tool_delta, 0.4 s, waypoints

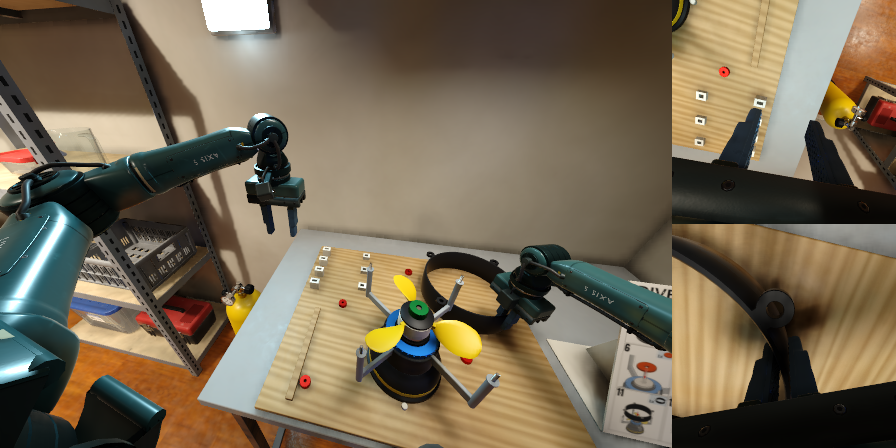R 427 519 348, 0 100 0, 22 0 -98, 11. L -124 289 429, -1 100 0, -98 -1 18, 44. Base. Camera 581, 0 54 84, 100 0 0

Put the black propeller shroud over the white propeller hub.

R500500500500500500489
